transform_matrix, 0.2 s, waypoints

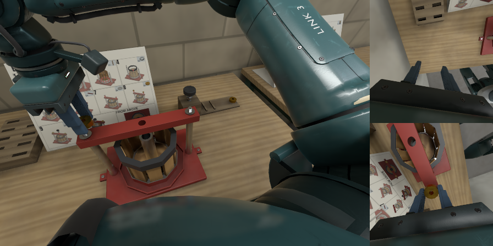R 395 45 249, 0 0 -100, -94 33 0, 32. L 460 397 285, 0 0 -100, -54 -84 0, 51. Base. Head -28 47. Camera 99 -38 485, 60 -32 -74, -47 -88 0
right matrix: -0.334 -0.943 0.003 0.395 -0.943 0.334 0.005 0.045 -0.006 -0.001 -1.000 0.249; gripper: 0.032
left matrix: 0.842 -0.540 0.003 0.460 -0.540 -0.842 -0.005 0.397 0.005 0.002 -1.000 0.285; gripper: 0.051
base: 0.000 0.000 0.000
head: -0.494 0.826

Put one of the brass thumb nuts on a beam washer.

right matrix: -0.334 -0.943 0.004 0.396 -0.943 0.334 0.005 0.049 -0.006 -0.002 -1.000 0.246; gripper: 0.019
left matrix: 0.842 -0.540 0.004 0.460 -0.540 -0.842 -0.005 0.397 0.005 0.002 -1.000 0.286
